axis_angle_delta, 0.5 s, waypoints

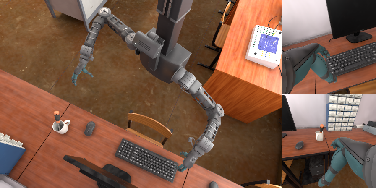R 476 -351 141, 20 49 -85, 97 -23 10, 96, tips 15 -22 117, 21 116 118, 4 116 120, -12 117 116. L 456 538 132, 16 -31 -94, -94 -35 -5, 78, tips 15 0 124, 23 -93 125, 7 -94 125, -10 -40 66. Camera 733 375 1388, -34 -24 -91, -66 75 4

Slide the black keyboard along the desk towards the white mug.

right position: 0.6 0.8 0.0; rotation: 0.01 -0.09 1.00 1.1; thumb: 0.0 0.0 0.0; index: 0.0 0.0 0.0; middle: 0.0 0.0 0.0; ring: 0.0 -0.1 0.0
left position: -0.8 1.0 -0.3; rotation: 0.08 0.11 0.99 1.1; thumb: 0.0 0.0 0.0; index: 0.1 -0.1 0.0; middle: 0.0 0.0 0.0; ring: 0.0 0.0 0.0
